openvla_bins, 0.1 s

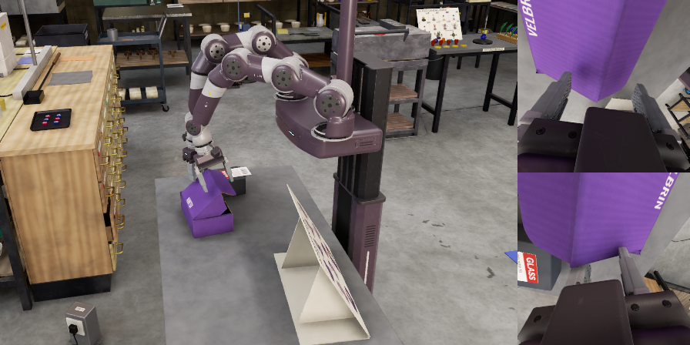R -233 12 1971, 1 90 45, -73 31 -61, 43. L -145 37 1824, 30 90 33, 91 -37 19, 89. Base. Camera 1026, -1 -89 -45

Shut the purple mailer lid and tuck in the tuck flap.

128 128 128 128 128 128 114 129 134 130 129 127 130 241 128 128 128
